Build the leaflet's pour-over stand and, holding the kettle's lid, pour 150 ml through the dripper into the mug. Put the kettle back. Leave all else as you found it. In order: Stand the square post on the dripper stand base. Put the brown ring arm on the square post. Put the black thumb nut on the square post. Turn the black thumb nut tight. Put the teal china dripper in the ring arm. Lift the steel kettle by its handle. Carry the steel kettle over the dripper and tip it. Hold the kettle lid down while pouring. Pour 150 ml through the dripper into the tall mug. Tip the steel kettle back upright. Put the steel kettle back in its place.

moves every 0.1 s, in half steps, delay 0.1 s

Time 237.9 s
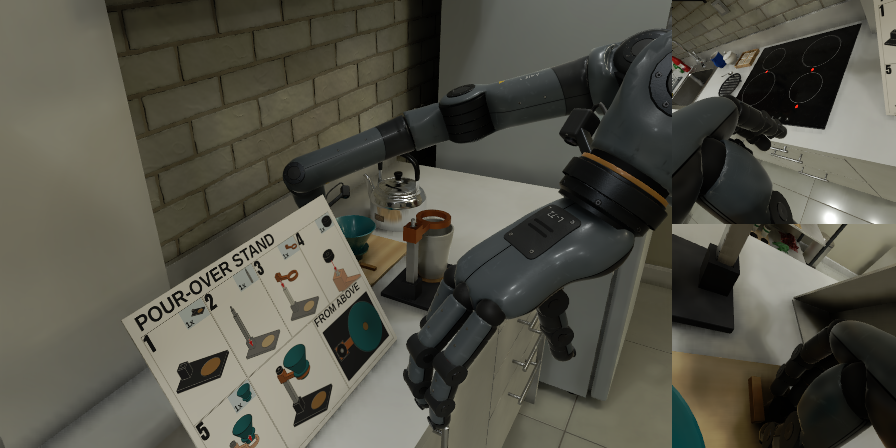C527 R498658486500600500541500409024t517525624i525564625m506566625r486565621e562573492 L531575329501600500597499526096t517513622i529394623m506393625r482393621e620572291

Rt500501500i500499500m500498499r501494500
Rt501516496i499493497m500495498
Rt503528491i499488495m500491497
Rt503528491i499487495m500491497
Ri499487495m500489496r500499500
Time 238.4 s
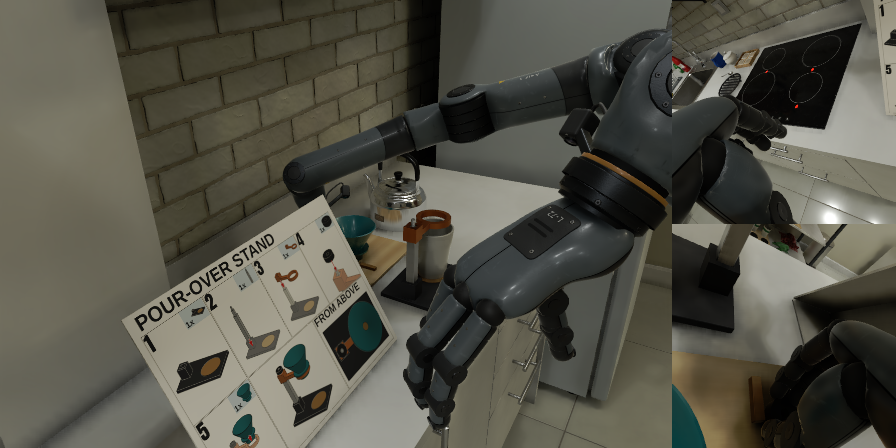C527 R498658486500600500541500409019t517528623i525561624m506566625r486558621e562573492 L531575329501600500597499526096t517513622i529394623m506393625r482393621e620572291

hold
hold
hold
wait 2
R498488500
R498472500e508476525
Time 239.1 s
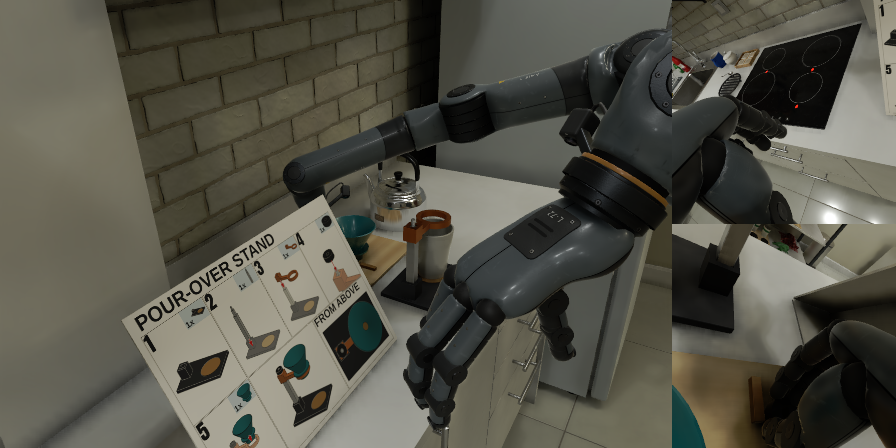C527 R498658486500600500541500409018t516528623i525561624m506566625r486558621e562573492 L531575329501600500597499526096t517513622i529394623m506393625r482393621e620572291

R500442500e515456547
R502416502e522444556
R502402500t504526490i499486495m500488495e525442550
R506400496t505530488i499484494m500487495e527446544
R513402491498500500500t505533486i499482493m500485494e529446542
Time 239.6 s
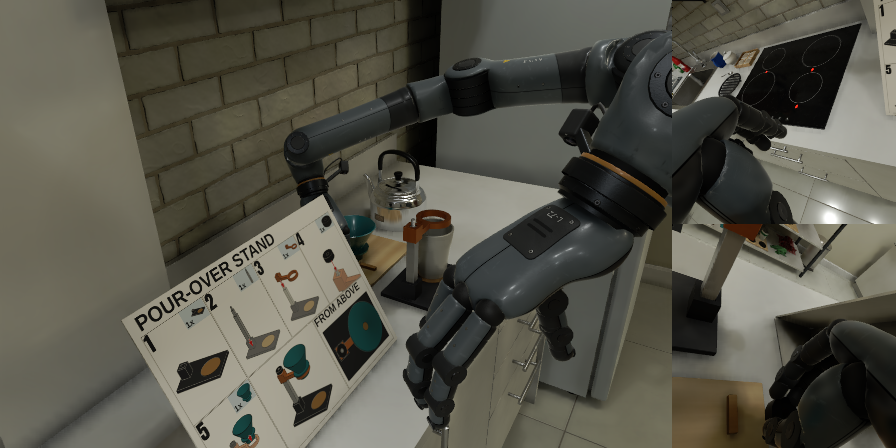C527 R498641486500600501541501409018t516529623i525561624m506566625r486558621e566561503 L531575329501600500597499526096t517513622i529394623m506393625r482393621e620572291

R519406489t505534485i498481492e533446540
R525406486t505535484i498480492m500483493r500498500e534448536 Le502498498
R527406484t506535485e534448528
R529408484i499483493m500481492e536456527
R527414484e531460520
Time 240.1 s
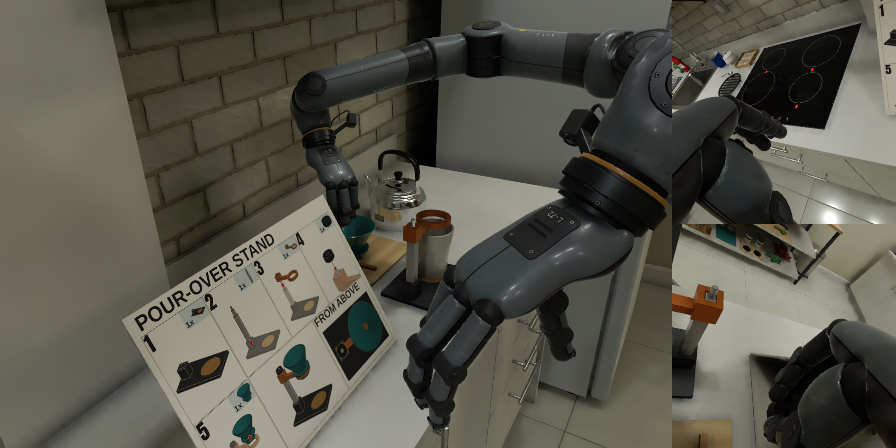C527 R504615483500600500541500409016t516530623i525558623m506567625r487556621e575547514 L531575329501600500597499526096t517513622i529394623m506393625r482393621e620572291

R517448489e519478511
R506482496e506492502
Rt505532487i499485494m500482493e502500500
Rt504525491i499489496m500484494
Rt504524491
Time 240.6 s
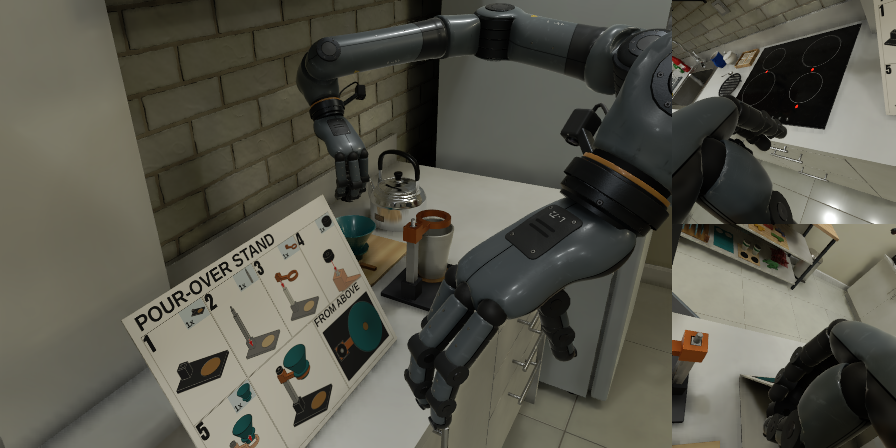C527 R508603481500600500541500409016t517530623i525558624m506567626r487556621e579541517 L531575329501600501597499526096t517513622i529394623m506393625r482393621e620572291

B500500499
B499500492
B496500479
B494500462
R504500508 L502498508 B492500448
